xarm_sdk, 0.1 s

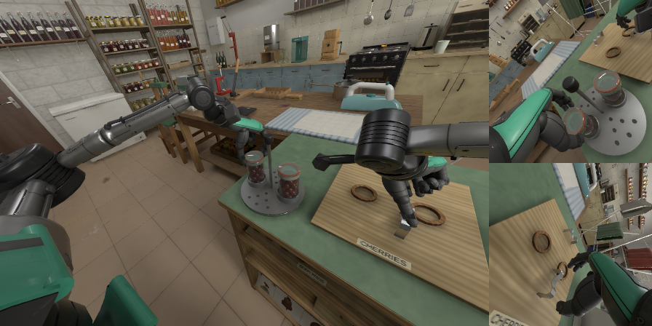R 532 -83 79, -7 -50 -86, 99 -13 -1, 69, tips 15 4 124, 24 89 125, 6 89 125, -10 40 66, -21 39 60. L 525 274 117, -1 1 -100, -90 44 1, 55, tips 17 -11 125, 24 -82 125, 6 -82 126, -10 -42 56, -22 -42 51. Base. Camera 191 51 381, 64 50 -58, 53 -84 -14
right.set_servo_cartesian([531.5, -82.8, 78.7, -179.6, 30.4, 82.7])
right.set_gripper_position(614)
right.move_thumb(14.8, 4.5, 124.2)
right.move_index(24.2, 88.7, 125.3)
right.move_middle(6.0, 88.9, 125.2)
right.move_ring(-9.6, 40.2, 65.9)
right.move_little(-21.3, 39.1, 59.9)
left.set_servo_cartesian([524.8, 274.5, 116.7, 179.5, 0.2, -115.8])
left.set_gripper_position(491)
left.move_thumb(16.7, -11.4, 124.5)
left.move_index(24.0, -81.7, 125.3)
left.move_middle(6.0, -81.9, 125.8)
left.move_ring(-10.1, -42.4, 56.1)
left.move_little(-22.0, -42.1, 51.0)
base.move(0.0, 0.0, 0.0)

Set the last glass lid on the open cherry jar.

right.set_servo_cartesian([531.5, -82.8, 78.8, -179.6, 30.4, 82.7])
right.set_gripper_position(612)
right.move_index(24.2, 88.9, 125.3)
right.move_middle(6.0, 89.4, 125.2)
right.move_ring(-9.6, 39.7, 65.2)
right.move_little(-21.2, 39.1, 59.5)
left.set_servo_cartesian([524.9, 274.5, 117.0, 179.5, 0.2, -115.8])
left.set_gripper_position(614)
left.move_thumb(15.7, -4.4, 124.5)
left.move_index(24.0, -89.0, 125.5)
left.move_middle(6.0, -88.9, 125.8)
left.move_ring(-10.1, -41.4, 60.1)
left.move_little(-22.0, -41.1, 54.0)
